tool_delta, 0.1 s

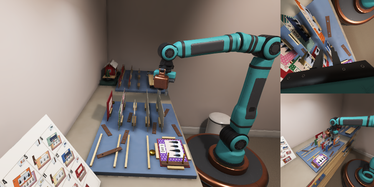R 142 363 897, 0 100 -1, 95 0 -30, 24. Base. Camera 532, 2 38 92, 100 -5 0

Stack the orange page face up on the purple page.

R558477501500501477499 B500500500
